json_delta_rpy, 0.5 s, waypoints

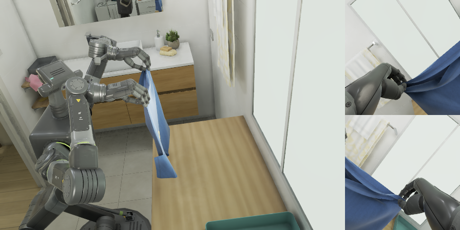R 403 -142 465, 55 11 -83, 81 16 56, 0, tips 17 44 122, 21 60 126, 4 59 126, -12 52 122, -28 54 109. L 399 134 464, 56 -7 -83, -82 10 -56, 0, tips 17 -48 121, 21 -60 125, 3 -54 123, -12 -54 122, -28 -55 109. Base. Camera 551 -994 961, -5 83 -55, 99 -3 -14

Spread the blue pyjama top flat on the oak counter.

{"right": {"position": {"x": -1.2, "y": 0.1, "z": 4.2}, "rotation": {"roll": -0.1, "pitch": -0.5, "yaw": 0.0}, "thumb": {"thumb_x": 2.4, "thumb_y": 24.6, "thumb_z": -12.9}, "index": {"index_x": -1.1, "index_y": -20.2, "index_z": -8.2}, "middle": {"middle_x": 0.4, "middle_y": -10.1, "middle_z": -4.6}, "ring": {"ring_x": 0.0, "ring_y": -0.1, "ring_z": 0.0}, "little": {"little_x": 0.1, "little_y": 0.0, "little_z": 0.0}}, "left": {"position": {"x": -1.9, "y": -0.3, "z": 4.4}, "rotation": {"roll": 0.0, "pitch": -0.1, "yaw": 0.1}, "grip": 0.01, "thumb": {"thumb_x": 2.5, "thumb_y": -19.7, "thumb_z": -10.7}, "index": {"index_x": -1.5, "index_y": 17.8, "index_z": -7.3}, "middle": {"middle_x": 0.7, "middle_y": 4.6, "middle_z": -2.2}, "ring": {"ring_x": 0.0, "ring_y": 0.1, "ring_z": 0.0}, "little": {"little_x": 0.1, "little_y": -0.7, "little_z": 0.0}}, "base": {"forward": 0.0, "left": 0.1, "turn_left": 0.0}}
